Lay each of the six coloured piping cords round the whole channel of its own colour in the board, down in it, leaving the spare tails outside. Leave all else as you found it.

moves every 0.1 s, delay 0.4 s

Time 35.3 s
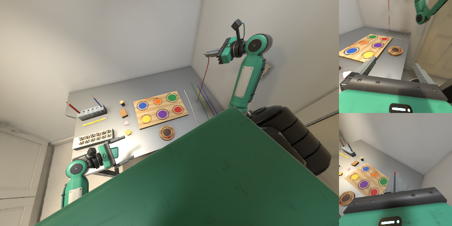C557 R548581392435549558550470581002e585636316 L446652296579532552551513415110e423650177

R465499470500486500500e491502503
R468499473501489500500e490503503
R473499476500490500500
R477499479500491500500
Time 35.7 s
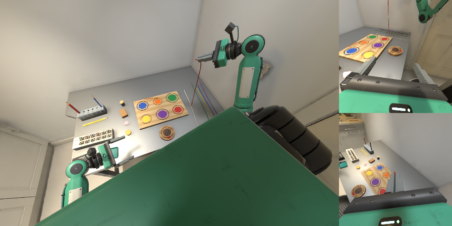C557 R535582381422549539527471592002e592634313 L446652296579532552551513415110e423650178

R481498483
R484499486500498501500
R488499489
R492500493
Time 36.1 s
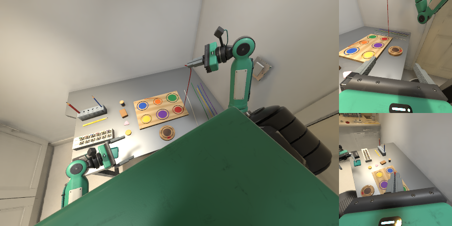C557 R522582371416549524510471595002e588635315 L446652296579532552551513415110e424650178

R500504506
R507508519
R513511526
R516511527e501499501
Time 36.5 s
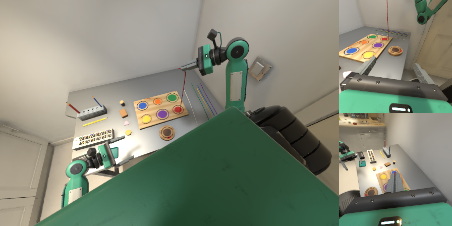C557 R515582365415548520506471595002e586636315 L446652296579532552551513415110e423650177

R519510527e502498501
R520509526e504496502
R522508525e507495503
R522507522e507495504
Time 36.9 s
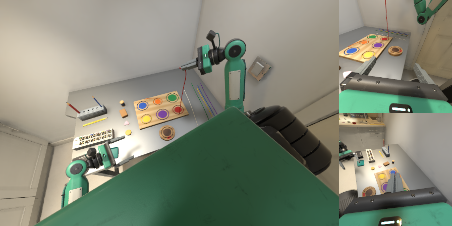C557 R517585371415548520506471596002e587636314 L446652296579532552551513415110e424650177

R518504518e506494505
R514501515e504494506
R508499513e502494507
R502498512e500494509
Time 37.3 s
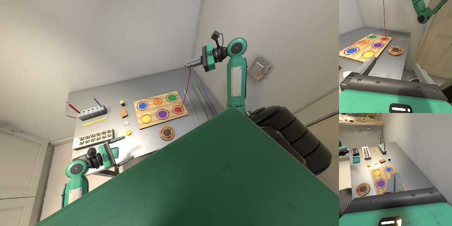C557 R525590383415548520506471596002e588635315 L446652296579532552551513415110e423650177

R495498514e496494511
R489499516
R482500514
R476501509
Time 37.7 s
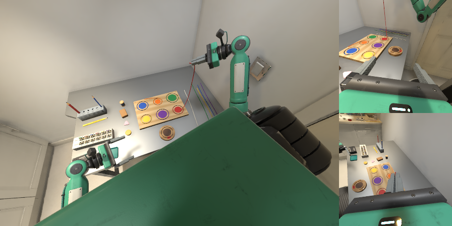C557 R531591390415548520506471595002e590633317 L446652296579532552551513415110e423650177

R471501499
R468500491
R470500489
R475501493
